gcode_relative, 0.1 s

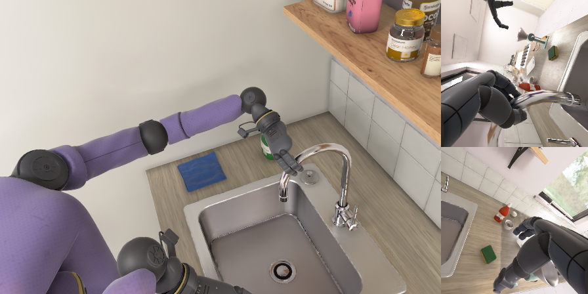R 462 67 386, 0 0 -100, 100 0 0, 83, tips 17 -11 104, 26 92 107, 7 92 107. L 558 487 323, 59 -9 -80, -21 94 -27, 16, tips 18 -20 106, 26 -51 107, 7 -51 107. Camera 602 -216 1048, -23 71 -67, 97 19 -14

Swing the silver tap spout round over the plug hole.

T2 G91 G1 X-1.3 Y0.4 Z1.5 A0.0 B0.0 C0.0 S50.8
T2 M100 (thumb) -0.6 12.6 -0.9
T2 M100 (index) 0.0 -14.4 -1.4
T2 M100 (middle) 0.0 -11.9 -0.4
